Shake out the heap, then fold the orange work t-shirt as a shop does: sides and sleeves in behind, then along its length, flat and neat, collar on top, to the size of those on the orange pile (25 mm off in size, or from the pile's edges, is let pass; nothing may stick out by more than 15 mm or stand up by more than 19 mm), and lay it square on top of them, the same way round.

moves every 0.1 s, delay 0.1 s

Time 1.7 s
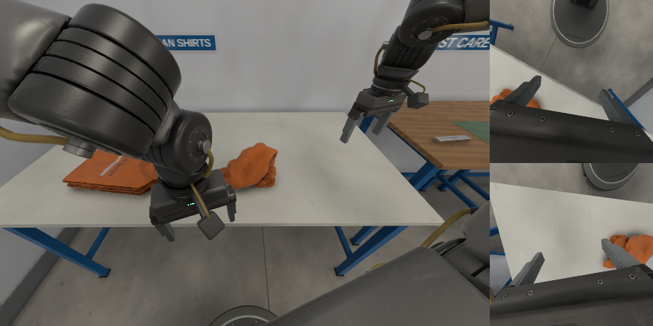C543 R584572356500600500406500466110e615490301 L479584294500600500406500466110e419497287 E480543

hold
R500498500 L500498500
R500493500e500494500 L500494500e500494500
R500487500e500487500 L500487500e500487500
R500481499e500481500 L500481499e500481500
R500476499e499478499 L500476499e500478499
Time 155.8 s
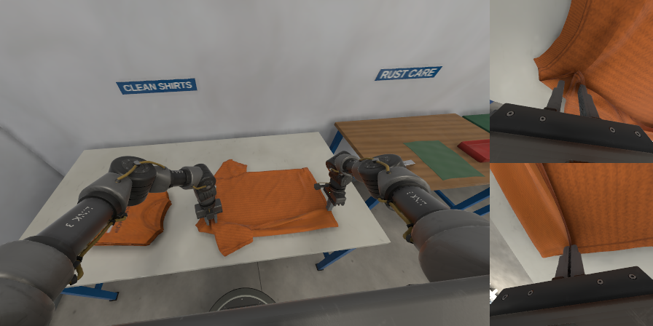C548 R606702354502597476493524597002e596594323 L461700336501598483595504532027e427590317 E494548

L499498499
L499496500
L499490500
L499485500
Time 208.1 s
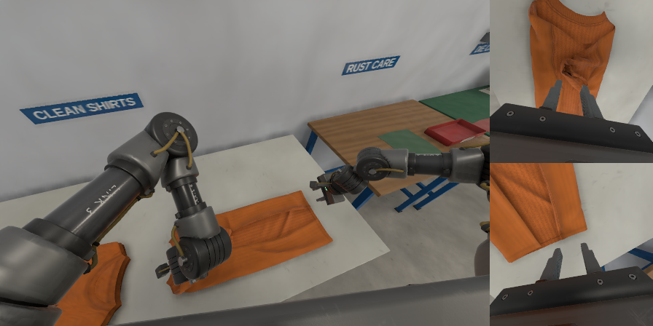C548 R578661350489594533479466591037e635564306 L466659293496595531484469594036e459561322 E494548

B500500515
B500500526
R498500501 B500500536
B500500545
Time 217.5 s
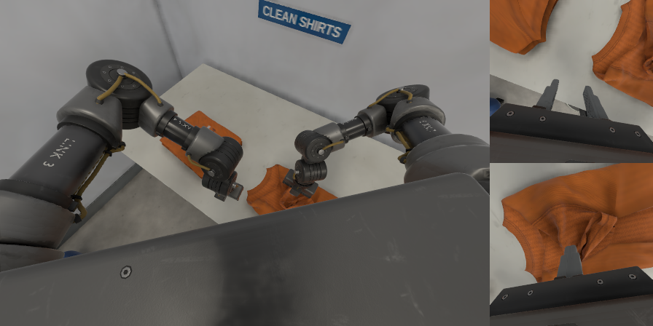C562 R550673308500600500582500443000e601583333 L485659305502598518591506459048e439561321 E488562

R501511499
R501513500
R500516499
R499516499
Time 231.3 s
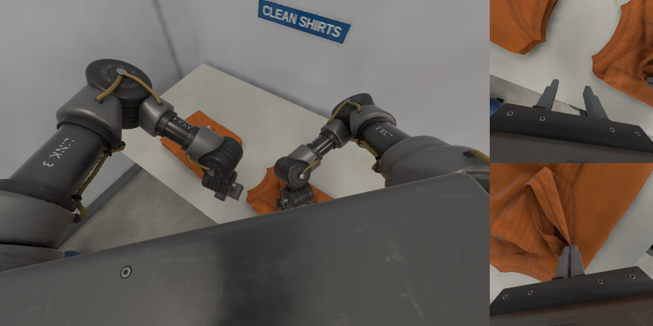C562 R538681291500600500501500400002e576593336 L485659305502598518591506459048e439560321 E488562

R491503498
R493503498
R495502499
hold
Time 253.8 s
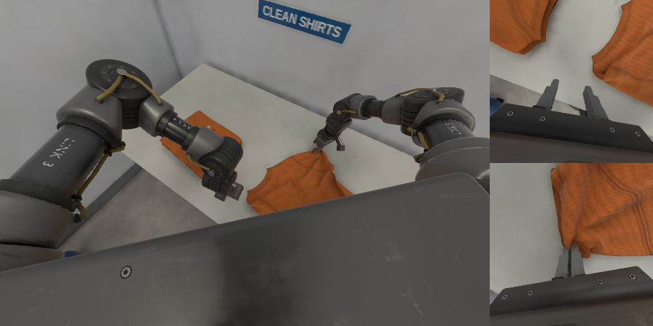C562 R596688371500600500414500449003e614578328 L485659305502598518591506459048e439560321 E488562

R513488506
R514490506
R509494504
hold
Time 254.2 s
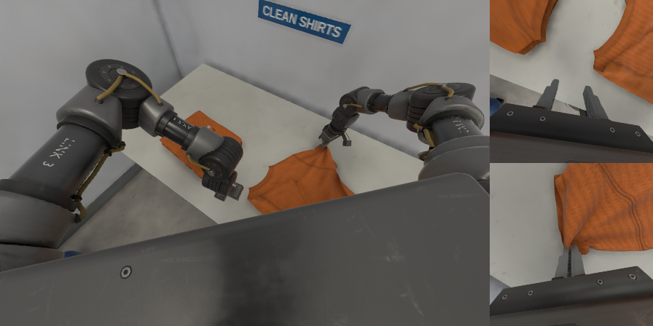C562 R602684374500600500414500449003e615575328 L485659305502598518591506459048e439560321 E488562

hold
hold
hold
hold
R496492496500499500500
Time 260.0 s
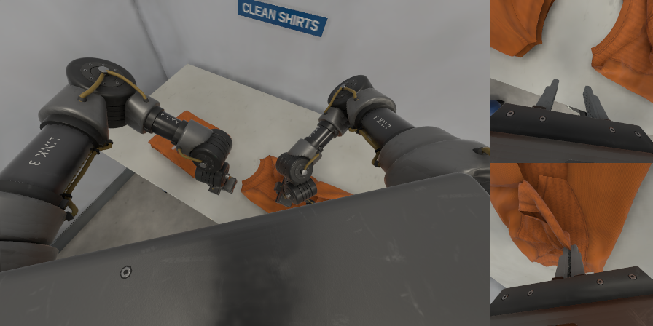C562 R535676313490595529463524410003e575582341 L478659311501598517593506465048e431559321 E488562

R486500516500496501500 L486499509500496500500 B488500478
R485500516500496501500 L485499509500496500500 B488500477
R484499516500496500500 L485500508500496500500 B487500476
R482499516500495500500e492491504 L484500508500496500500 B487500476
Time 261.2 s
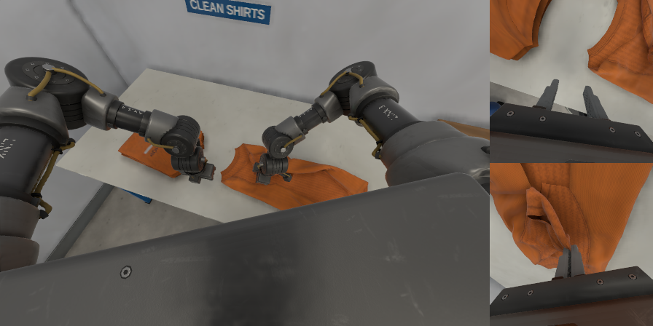C562 R513676333484595527481524405003e570575343 L458659321497598517598505484048e409557317 E488562

R479500514500495500500 L481500505500495500500e485496495 B487500475
R478500514500495500500 L481500505500495500500e485495495 B487500476
R478500514500495500500 L480500505500496500500e484496494 B487500476
R478499513500495500500 L480500503500496500500e483499493 B487500476
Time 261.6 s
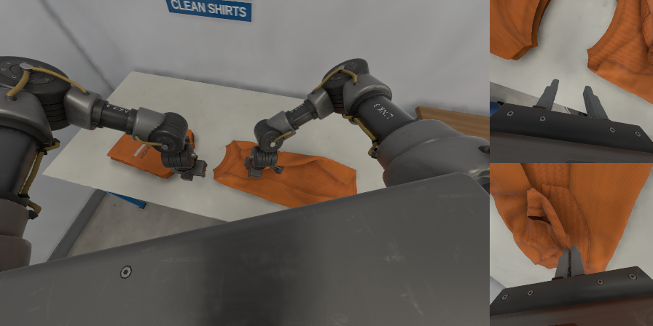C562 R504676339483595525488524404003e564574344 L450659323496598517599505491048e402555315 E488562

R479499511500496500500 L481500502500495500500e484500493 B487500477
R479500510500496500500 L482500502500495500500 B488500478
R480499510501496500500e483496500 L483499502500496500500 B489500480
R480500509501495501500e484497499 L483500501500496500500 B490500482
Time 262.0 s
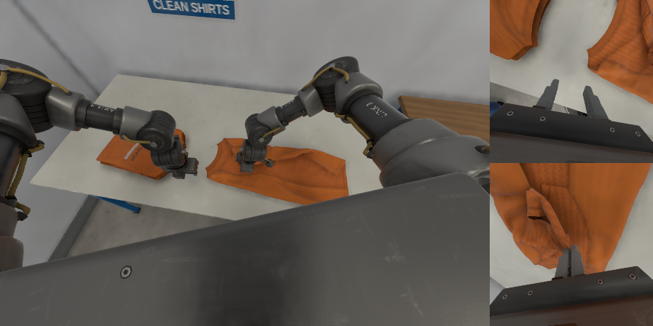C562 R496676344481595524494523403003e557573344 L442659324495598517600505497048e396555313 E488562

R480500509500496501500 L483500500500496500500 B490500483
R482500507500496500500 L485500500500496500500 B491500484
R484500506500496500500 L487500499500496500500 B491500485
R485499505500497500500 L488500499500497500500 B493500487
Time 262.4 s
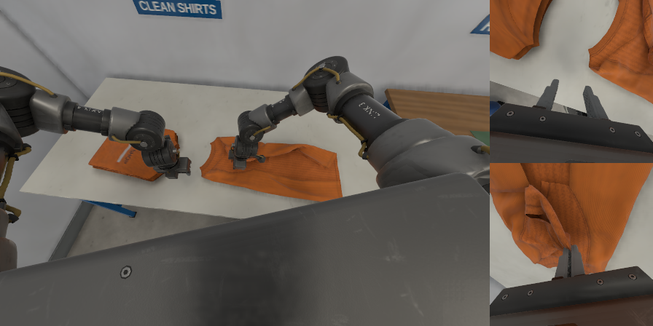C562 R488676347479595523500524403003e551573344 L436659324494598516600505503048e390554310 E488562

R486500504500497500500 L489500499500497500500 B494500488
R487500504 L489500500500497500500 B494500490
R488500503501498500500 L490500499 B495500492
R490500502501498500500 L492500498500498500500 B496500494
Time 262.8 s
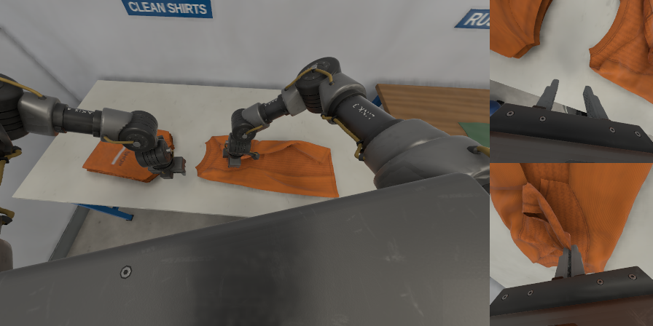C562 R482676349479595522503523403003e547573343 L431659324494599516600505507048e386554307 E488562

R492500500500498500500 L494500497 B498500496
R494500500500498500500 L495500498500498500500 B498500497
R495500500 L496500498
R496500500500499500500 L497500499
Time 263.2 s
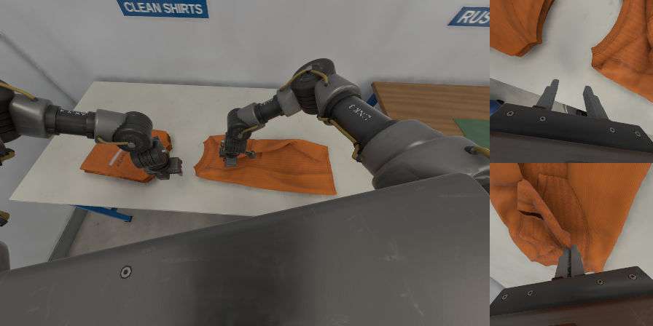C562 R479676349478595522506524403003e544573343 L428659323493598516599505509048e384554306 E488562

R497499500500499500500 L497500498
hold
R499500500 L499500499500499500500
hold
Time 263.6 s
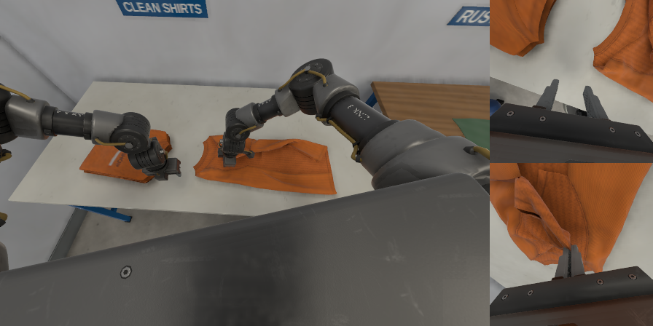C562 R478676349478595522507524403003e544573343 L428660323493598516599505510048e383554306 E488562

R500500499
L501499500
hold
hold
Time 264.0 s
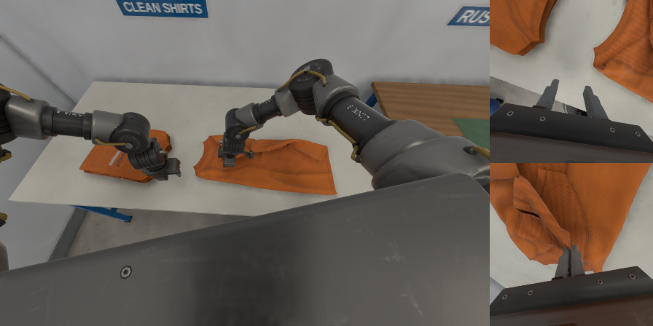C562 R478676349478595522507524403003e543573343 L428659323493598516599505510048e383554306 E488562

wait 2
R500500500502500500500
R500499499505500501500
R499499498508499502500
R499499498511499502500
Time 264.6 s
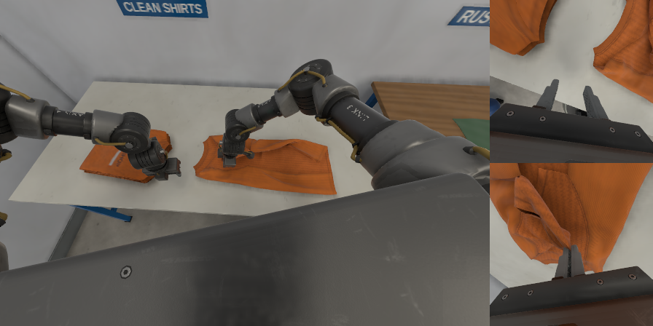C562 R478676349477594526507528404003e544574343 L428659323493598516599505510048e383554306 E488562

R499499499513499502500
R499499498515499503500
R499499498516498503500
R499499498516498503500
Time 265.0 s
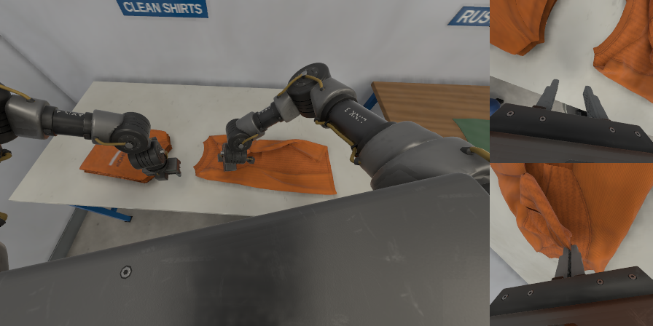C562 R478676348473587542507546411003e543577342 L428659323493598516599505510048e383554306 E488562

R499499498516499503500e500517494
R499499498516500503500
R500500498516501503500
R500500498516502503500
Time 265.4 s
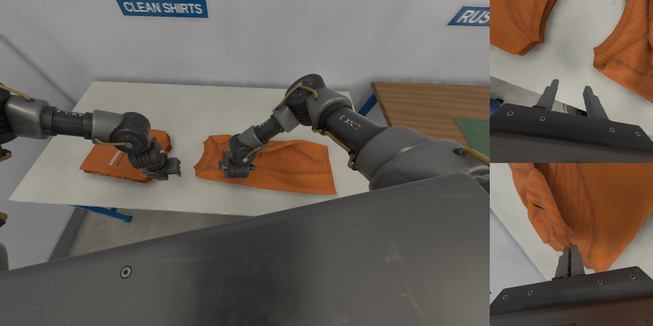C562 R477675348469574560506564424003e541583339 L428659323493598516599505510048e383554306 E488562

R499501497516502503500
R499501498515502503500
R499501498514502503500
R500501498512502503500
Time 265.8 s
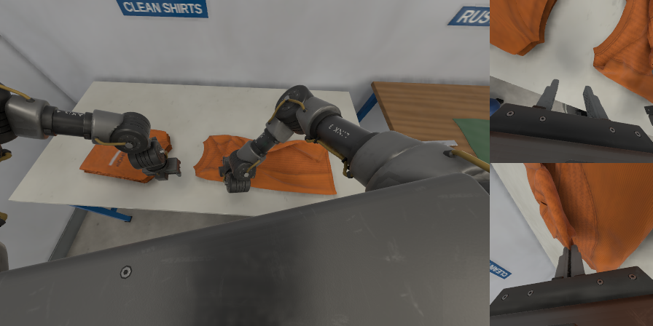C562 R477676347468558575501579439003e534588335 L428659323493598516599505510048e383554306 E488562

R500501498510502503500
R500501499507501502500
hold
hold
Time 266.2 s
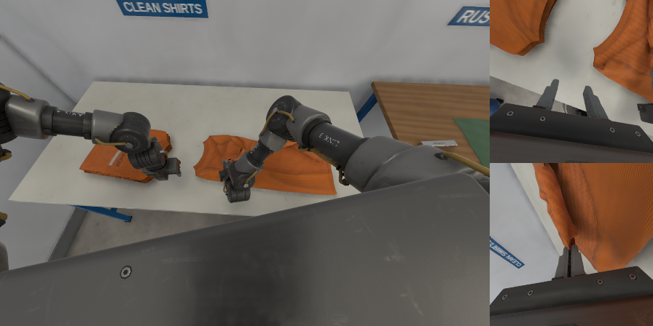C562 R477676346468547582497586450003e530591332 L428659323493598516599505510048e383554306 E488562

hold
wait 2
R501501499
hold
hold
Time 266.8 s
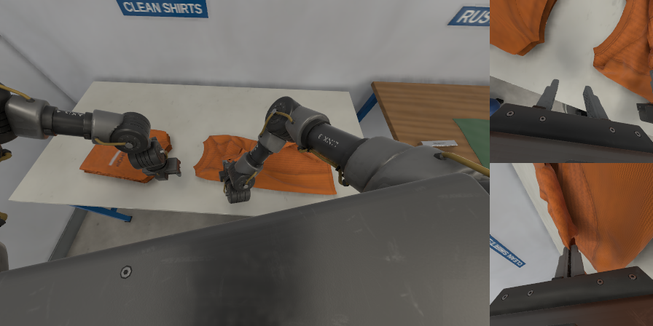C562 R477677346468547582497586449003e530591332 L428659323493598516599505510048e383554306 E488562

hold
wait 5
R502494505500501500500
R503487511499502500500
R504478519497502500500e517484514
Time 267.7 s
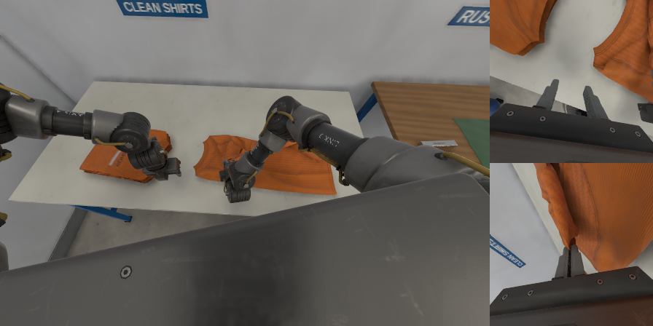C562 R478674348469548582496586449003e533589334 L428659323493598516599505510048e383554306 E488562

R505473525495502500500e523479517
R506469531495503499500e530480518
R507468534494504499500e535483515
R507470536494504499500e533486512
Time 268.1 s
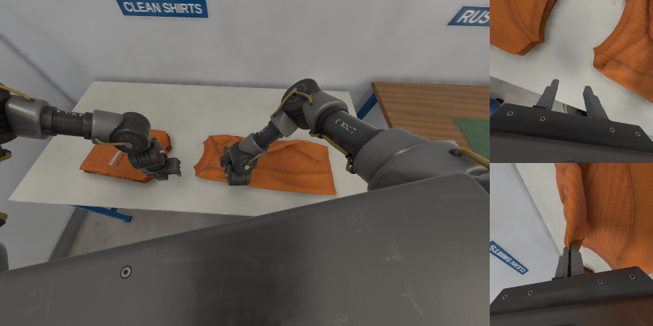C562 R480663360473554580495582442003e544582340 L428659323493599516599505510048e383554306 E488562

R508473536494504499500e528487509
R508476533494504499500e523490507
R508477532494505499500e517490506
R508480532494505499500
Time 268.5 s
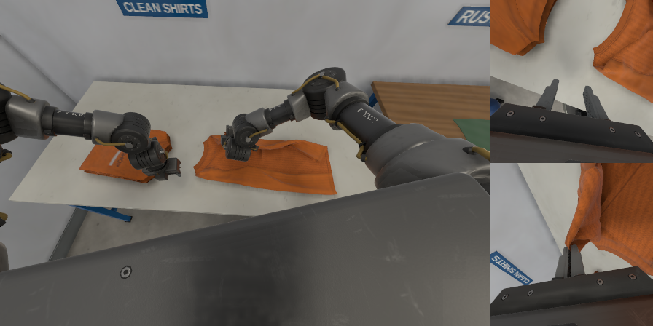C562 R483652374479562576493576436003e554577344 L428659323493598516599505510048e383554306 E488562

R508482532494505499500
R507485533494505498500
R508489535494505498500
R508496538495505499500
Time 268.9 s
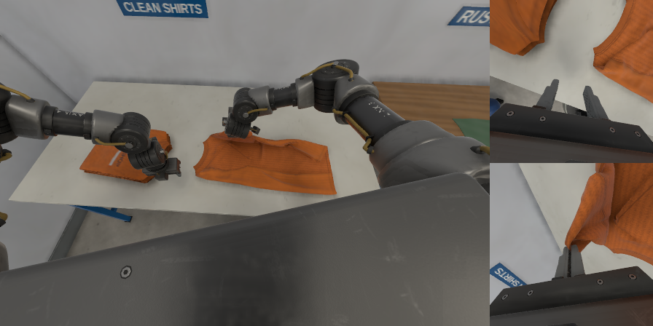C562 R486646388486569571490571430003e556573345 L428659323493598516599505510048e383554306 E488562

R508502542495505499500e495491502
R508510547495505499500e487495500
R508517549496506500500e481503497
R507524547496506500500
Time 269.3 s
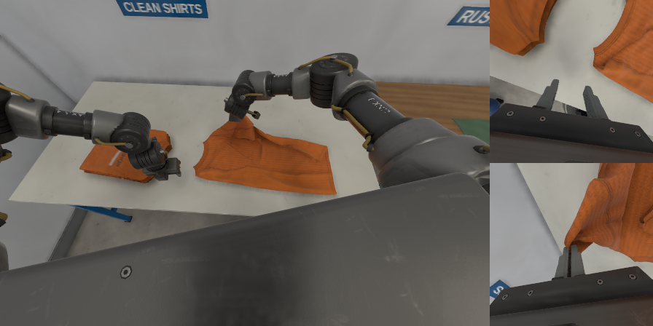C562 R490650407492574567485566426003e551571345 L428659323493598516599505510048e383554306 E488562

R506525543497505500500
R505521534498503500500
R504515524499502500500
R502507512
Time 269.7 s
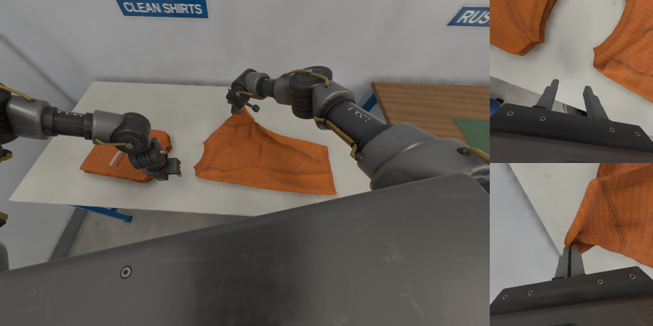C562 R492659421495576564481563424003e540577341 L428660323493598516599505510048e384554306 E488562

hold
R500500500
hold
hold
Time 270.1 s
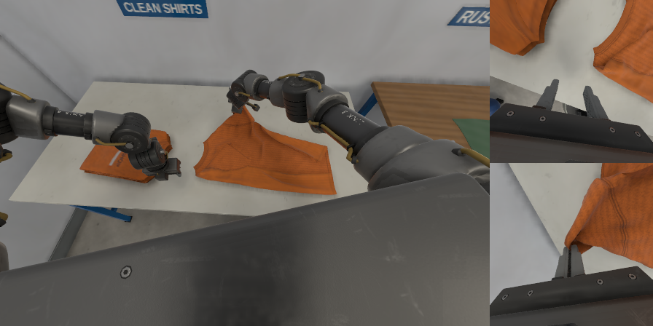C562 R492659422496576565481563425003e538578340 L428660323493598516599505510048e383554306 E488562

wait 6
R500500500
hold
R499500493
R498501485502499500500
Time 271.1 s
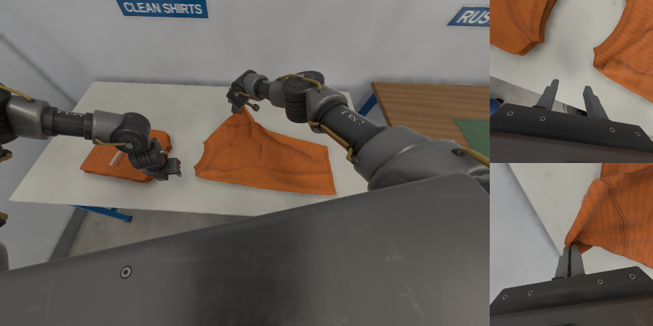C562 R492659422496576565481563425003e539578340 L428660323493598516599505510048e383554306 E488562

R497502474504497500500
R495503465505496501500e527498507
R494504456506495501500
R492506450507495501500
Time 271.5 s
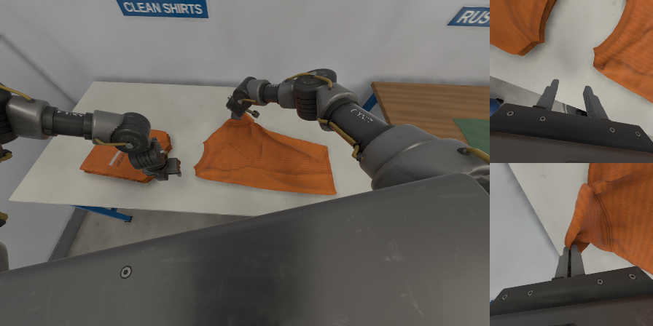C562 R490660410492572569484567428003e549577343 L428659323493599516599505510048e383554306 E488562

R491509447507494501500
R491511449507494501500
R492513450507493501500e501508497
R492515450507493500500
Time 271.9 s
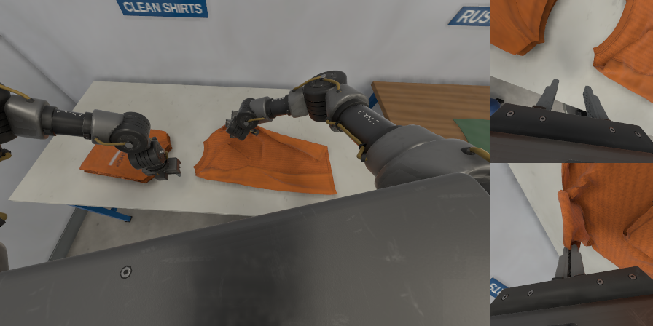C562 R487663389486565575489574434003e554581342 L428659323493598516599505510048e383554306 E488562

R490515449507493500500
R490516447506493501500
R490515450506493501500
R492513456505493500500
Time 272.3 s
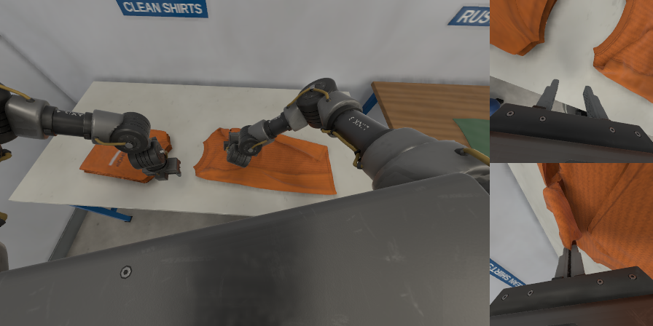C562 R483670368477557579494580440003e548585340 L428659323493598516599505510048e383554306 E488562

R493511464504495500500
R495508474503497500500
R497505486501498500500
hold
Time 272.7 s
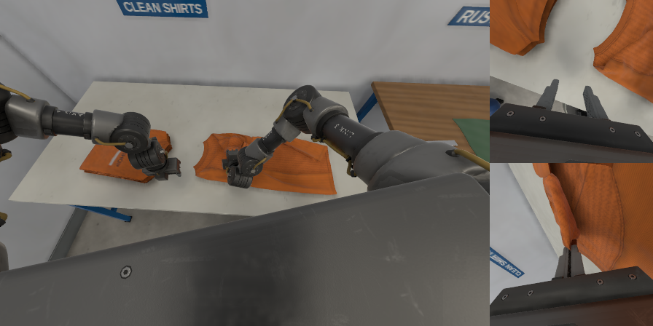C562 R480674355472553580498583444003e541588337 L428659323493598516599505510048e383554306 E488562

hold
hold
R500499500
R500499500501500500500
hold
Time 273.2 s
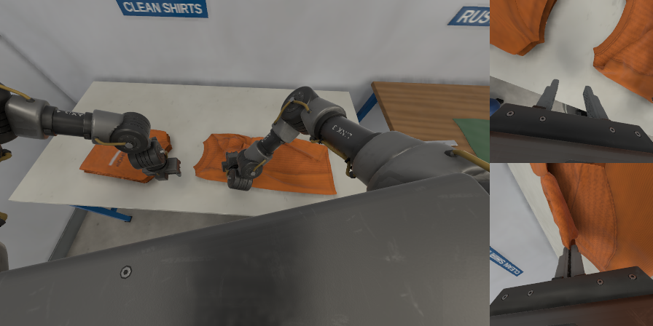C562 R480674354471553580498583444003e541587337 L428659323493598516599505510048e383554306 E488562

hold
hold
R500501499
R499503498
R499506497
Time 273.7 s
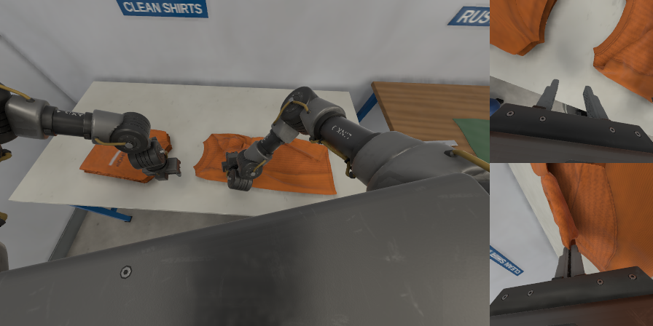C562 R480674354471553580498583444003e540588337 L428659323493598516599505510048e383554306 E488562

R498507496
R498508496
R498508496
R499507497
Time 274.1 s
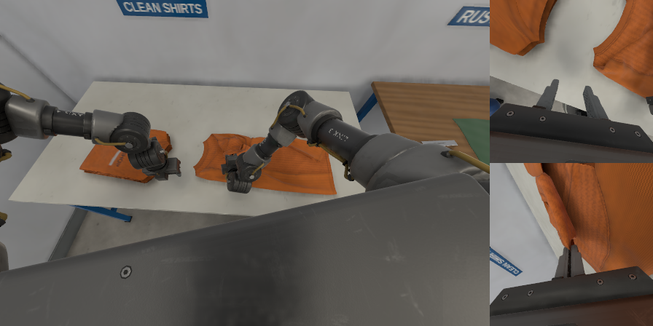C562 R479678353471553580498583444003e539590335 L428659323493598516599505510048e383554306 E488562

R499504498
hold
hold
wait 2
R501500499500500500519
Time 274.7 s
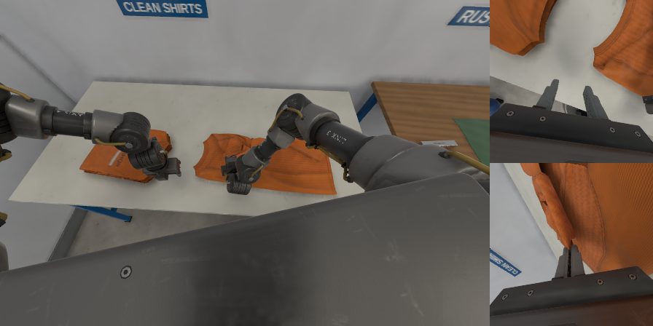C562 R479679352471553580498583444003e538591335 L428659323493598516599505510048e383554306 E488562

R501499499500500500540
R501499499500500500539
hold
hold
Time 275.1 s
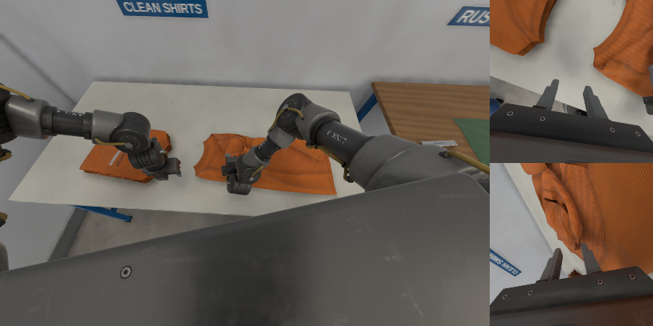C562 R479679352471553580498583444046e538591335 L428659323493598516599505510048e383554306 E488562

hold
R500499499
R500498497
R502497495
R503496493
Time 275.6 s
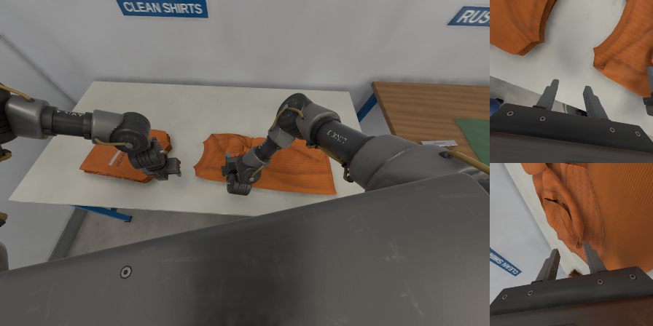C562 R480678351471553580498583444046e539591335 L428659323493598516599505510048e383554306 E488562

R504494491
R504492489
R505491487
R504491486
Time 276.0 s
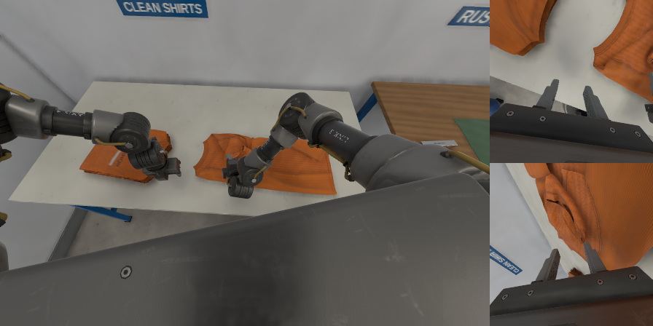C562 R481675347471553580498583444046e541591336 L428659323493598516599505510048e383554306 E488562

R503494491
hold
hold
hold
hold
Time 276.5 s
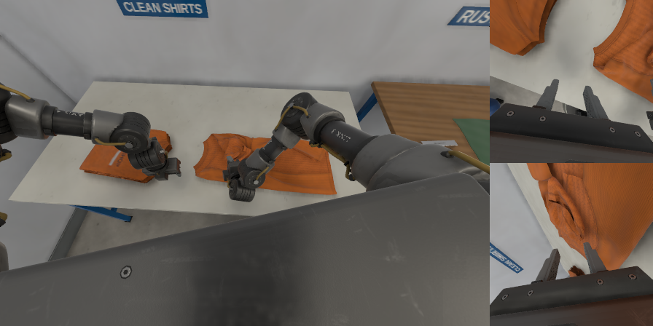C562 R482673344471553580498583444046e542591336 L428659323493598516599505510048e383554306 E488562

R500500499499499500500 L504500506501498499500
R500499499498498499495 L508500513502497497493
R500499500497497497500 L513500522504495495500
R500500501496497496493 L517501528505493493486
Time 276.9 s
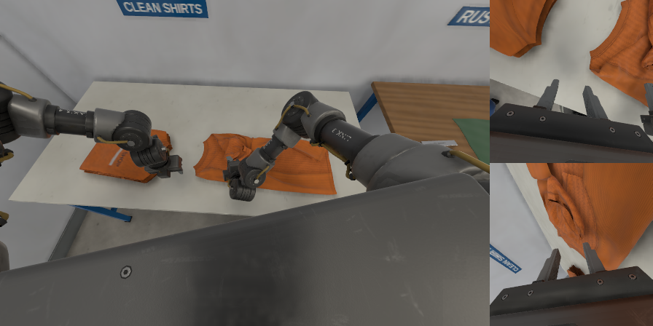C562 R482673344471556578501582442041e543590337 L430659328496598518599501514041e384555306 E488562

R499500501495496496500 L522503536507491491500
R499500501495495496495 L525504540508489490491
R499500502495494495500e507494504 L526504541508489490500
R500501503495494495496 L526505541508489490492
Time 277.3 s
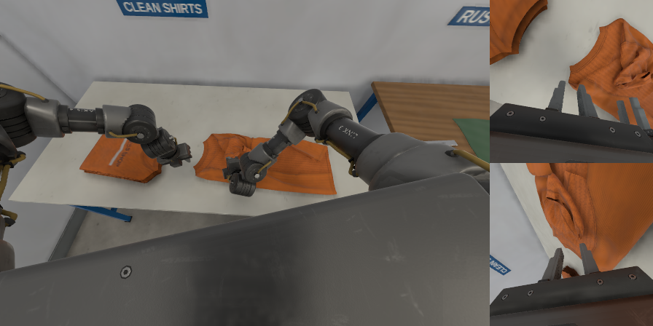C562 R482674345469563572510577437032e547589338 L440661343506596528595486528024e387560307 E488562

R499501503494494495500 L526506541508489490500
R499502503494494495497 L527507541508489489495e514516505
R499503503493493493500 L528510540507490488500
R499504504492491492496 L528515539506490488497
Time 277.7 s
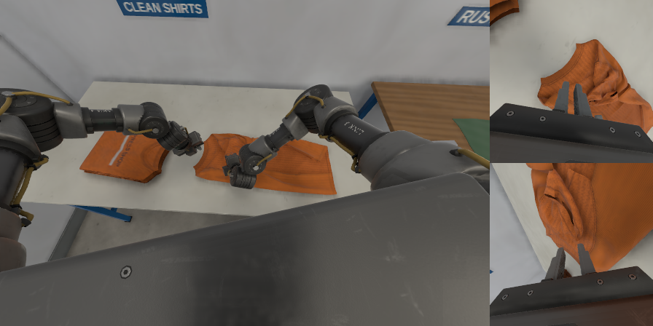C562 R481674346469571563522570432025e551587339 L451664360515591539587469539011e393567310 E488562

R498506505491490491500 L528521539505490488500
R497507506491490491500 L527526538504491488494
R498508506491490492500 L525527534504492488500
R498507505492491493497 L521526529504493490500
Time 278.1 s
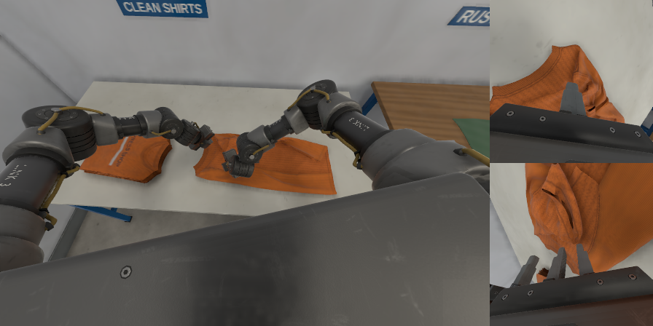C562 R480677348470582549540558429021e551584341 L462674375524586546575454548000e404580310 E488562

R499506504494494494500 L517521522503494492500
R499504503496496496500 L512515515503496495500
L506508507502498497500
hold
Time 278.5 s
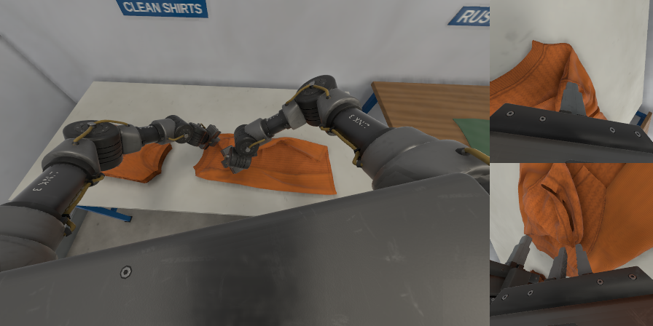C562 R480679350472586542548550428018e550582341 L467681382528582550568446551000e411588309 E488562

L500500500
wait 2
L500502500
L500505500
L500506500
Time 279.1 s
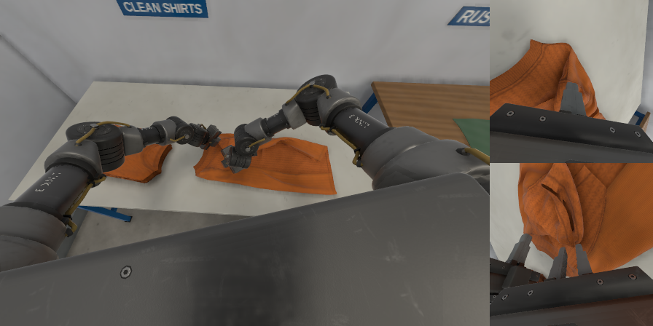C562 R480679350472586542548550428018e550582341 L467681382528582550567446551000e412589309 E488562

L501506500
L501506500
L500506500
L500506499
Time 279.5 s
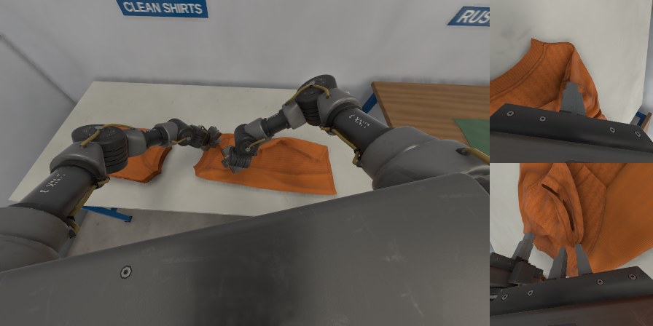C562 R480679350472586542548550428018e550582341 L467684382528582550567446551000e413591309 E488562

L500506499
L500506500
L500505500
L500506500
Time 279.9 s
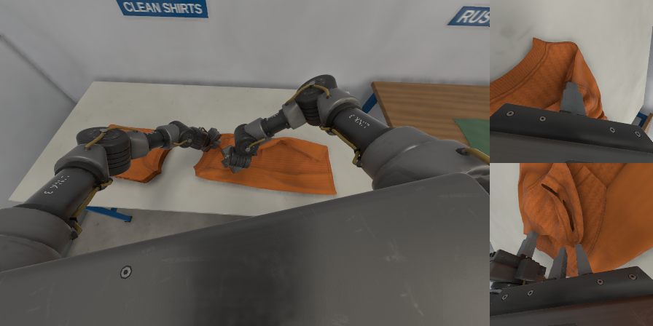C562 R480679350472586542548550428018e550582341 L467686382528582550567446550000e415592308 E488562

L500506500
L500506500
L500506499
L500506500
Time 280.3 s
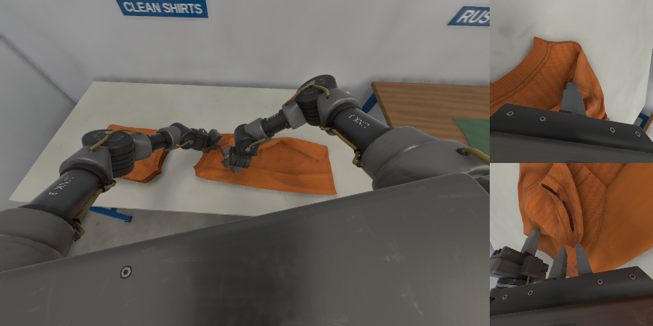C562 R480679350472586542548550428018e550582341 L467689382528582550567446551000e416594308 E488562

L501506500
L500500500
hold
hold
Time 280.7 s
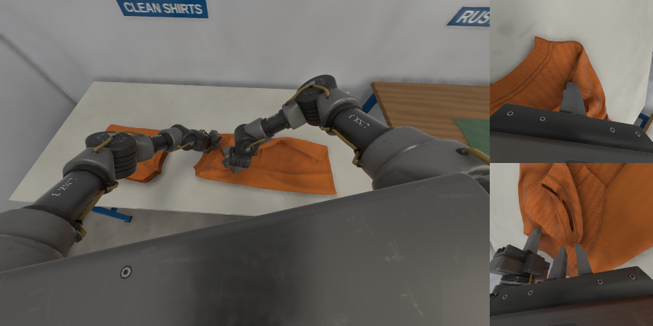C562 R480679350472586542548550428018e550582342 L467689382528582550567446550000e417594308 E488562

hold
hold
hold
L500501500500500501500
